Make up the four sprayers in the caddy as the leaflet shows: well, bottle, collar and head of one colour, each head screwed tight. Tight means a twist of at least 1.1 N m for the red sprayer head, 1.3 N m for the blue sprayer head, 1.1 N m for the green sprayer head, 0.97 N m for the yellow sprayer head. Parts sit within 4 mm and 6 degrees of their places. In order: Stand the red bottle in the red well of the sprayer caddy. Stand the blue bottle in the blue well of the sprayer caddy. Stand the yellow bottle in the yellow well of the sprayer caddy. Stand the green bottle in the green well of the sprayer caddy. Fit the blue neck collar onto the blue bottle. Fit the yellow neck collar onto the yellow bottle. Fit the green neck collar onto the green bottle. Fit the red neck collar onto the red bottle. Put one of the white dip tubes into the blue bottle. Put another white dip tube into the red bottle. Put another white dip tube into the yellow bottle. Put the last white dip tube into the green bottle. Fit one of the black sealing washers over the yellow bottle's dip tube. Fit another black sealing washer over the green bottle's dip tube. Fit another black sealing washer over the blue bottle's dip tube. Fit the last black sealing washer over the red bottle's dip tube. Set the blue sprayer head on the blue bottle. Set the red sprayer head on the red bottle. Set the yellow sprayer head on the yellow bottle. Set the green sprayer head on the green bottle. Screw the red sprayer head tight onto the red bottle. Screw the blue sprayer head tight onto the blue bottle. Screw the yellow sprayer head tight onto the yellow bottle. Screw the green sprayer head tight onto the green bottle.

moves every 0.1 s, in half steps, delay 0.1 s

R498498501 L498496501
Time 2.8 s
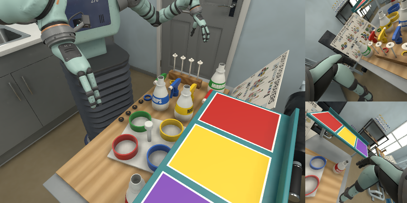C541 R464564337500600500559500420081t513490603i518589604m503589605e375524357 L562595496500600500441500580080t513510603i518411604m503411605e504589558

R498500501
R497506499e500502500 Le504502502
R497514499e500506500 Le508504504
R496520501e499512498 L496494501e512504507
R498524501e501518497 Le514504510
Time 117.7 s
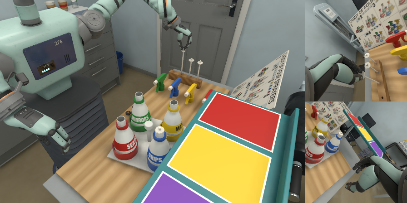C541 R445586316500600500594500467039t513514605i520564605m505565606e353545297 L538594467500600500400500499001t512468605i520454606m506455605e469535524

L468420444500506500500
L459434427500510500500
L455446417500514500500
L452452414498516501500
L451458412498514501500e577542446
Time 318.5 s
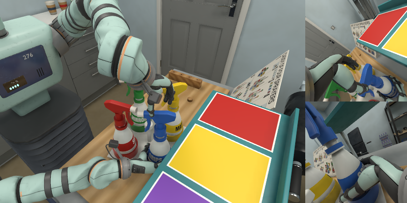C541 R507632341555524580582500443081t512489603i520589604m506590605e393611301 L506579341500600499436499423054t513494604i520427606m505427605e461528392

R507498522 L498516504502500499500
R507498517 L498518504
Rt500508501i500494501m500497500 L499516503
Rt500514501i500496501m500491500 L498514501
Rt500510502m500487500 L497512502
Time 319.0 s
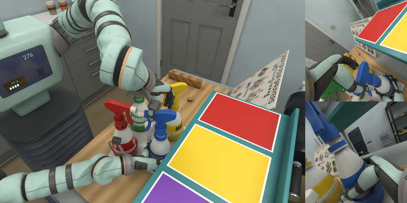C541 R509632343555524580582500443081t512493604i520586605m506588605e395611304 L507584341500600500436500423054t513494604i520427606m505427605e461530391

Rt500500501m500487500 L497510502
Rt500502501i500498501m500500501 L498506504
Rt501519501i500491502m500496501 L498504504
Rt501536498i499486502m499490500
Rt502542494i499480502m499482498 L499500503
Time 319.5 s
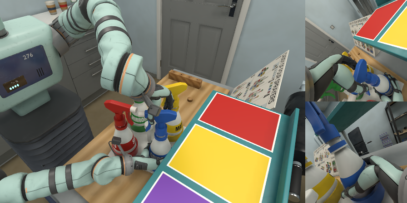C541 R509632343555524580582500443073t513498605i520585605m506582606e395612304 L506587341500600500436500423054t513494604i520427606m505427605e462531391

R501498502t501537495i499481502m499481498 L499500503500506500500t500496500i500502500m500503500
R501502502 L501500504500542500500t500491500i500508500m500508500
R498506501 L501498504500584500500t500487500i500511500m500512500
R499510503t500536495 L501498504498602501500i500511500m500511500
R499514503 L502498503498604501500t499492499i500503499m500503499
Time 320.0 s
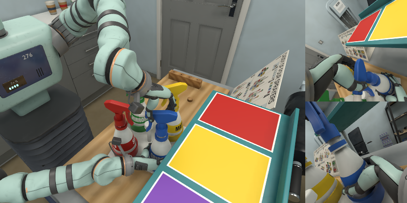C541 R509632343555524580582500443068t515502604i521582605m506582605e395611304 L507587342500600501410501456040t514487605i520433606m505436605e466526400

L503498501498604501500t500481496i499510498m500505498
L502498499499604503500t501470491i499516497m499509496
L503498498499604503500i499518496
L504498499498604501500t500477492i499524495m499511497
Rt499536495 L504498499498604501500t498486495e533554564
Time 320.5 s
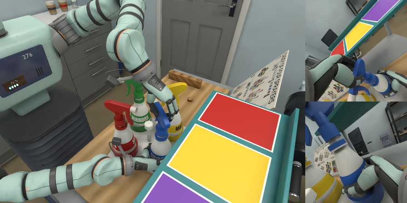C541 R509632343556524580582499443068t517502604i522582605m506582605e395611305 L507588341500600501414499551018t515471602i519435605m505446602e481531425

L504498499498604501500t498490497i500516497m500504500
R498512501 L503498498498604501500t498495499i500511498m501500501
L503498498499604503500t498498500i500508499m501497502
L502500496499604503500t498500500i500506499m501496501
L501500497499606503500t498501500i500505499m500496501
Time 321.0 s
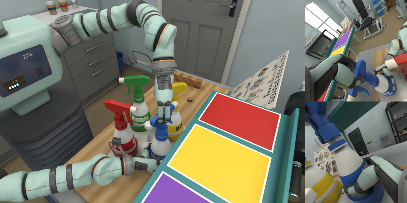C541 R509633343556525579582499443068t518502604i522582605m507581605e395611305 L508587341501600501496499600019t514475604i520438606m505447603e488547434

L499500496499606503500t497501500i500504499m500496501
L497498495499590503500t498501500i500503500m500498501e480544401
L499488498499512503500t499499500i500501500m500501500e495538474
L501478504501428502500i500499500
L500460507500392500500t500499499i500497500m500501499
